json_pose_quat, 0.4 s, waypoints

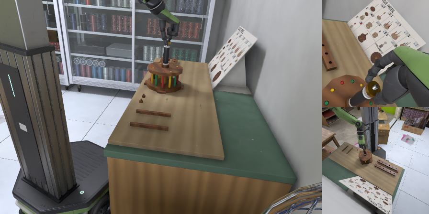R 305 -401 969, 2 -3 -100, 82 -57 3, 4, tips 0 32 124, 30 58 125, 6 45 70, -10 42 62. Base. Camera -583 -832 1169, 79 39 -48, 47 -88 7
{"arm": {"position": [0.305, -0.401, 0.969], "rotation": [0.018, 0.885, 0.465, 0.002], "gripper": 0.004, "thumb": [0.000, 0.032, 0.124], "index": [0.030, 0.058, 0.125], "middle": [0.006, 0.045, 0.070], "ring": [-0.010, 0.042, 0.062]}, "base": [0.000, 0.000, 0.000]}

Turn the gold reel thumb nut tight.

{"arm": {"position": [0.306, -0.401, 0.969], "rotation": [0.019, 0.885, 0.465, 0.003], "gripper": 0.001, "thumb": [0.013, 0.040, 0.123], "index": [0.023, 0.052, 0.122], "middle": [0.006, 0.045, 0.069]}}
